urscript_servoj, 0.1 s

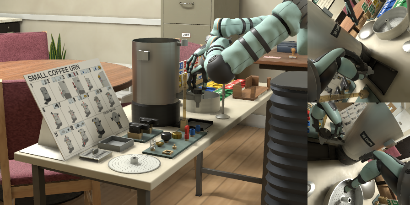R joints 58 49 -59 100 75 -64 40, 516 -107 195, 0 0 -100, 76 65 0, 81, tips 13 -10 103, 18 89 104, 3 90 105. L joints 45 32 -55 109 50 -94 83, 458 51 146, 0 1 -100, -96 29 0, 29, tips 14 -19 104, 20 -60 105, 5 -61 105. Torso joints 308. Base. Camera -260 1742 548, 46 -85 -24, -88 -48 0
servoj([1.0051, 0.8560, -1.0223, 1.7514, 1.3016, -1.1217, 0.6992]) # right
rq_move(0) # right
set_thumb([0.013, -0.010, 0.103]) # right
set_index([0.018, 0.089, 0.104]) # right
set_middle([0.003, 0.090, 0.105]) # right
servoj([0.7793, 0.5653, -0.9644, 1.9020, 0.8782, -1.6343, 1.4444]) # left
rq_move(163) # left
set_thumb([0.014, -0.019, 0.104]) # left
set_index([0.020, -0.060, 0.105]) # left
set_middle([0.005, -0.061, 0.105]) # left
set_torso([0.308])
set_base([0.000, 0.000, 0.0000])

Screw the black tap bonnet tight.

servoj([1.0058, 0.8563, -1.0224, 1.7523, 1.3017, -1.1230, 0.7005]) # right
servoj([0.8518, 0.7029, -1.0140, 1.8498, 1.0908, -1.2090, 0.7909]) # left
rq_move(209) # left
set_thumb([0.013, -0.034, 0.101]) # left
set_index([0.019, -0.051, 0.103]) # left
set_middle([0.005, -0.053, 0.103]) # left
set_base([0.000, 0.000, 0.0005])
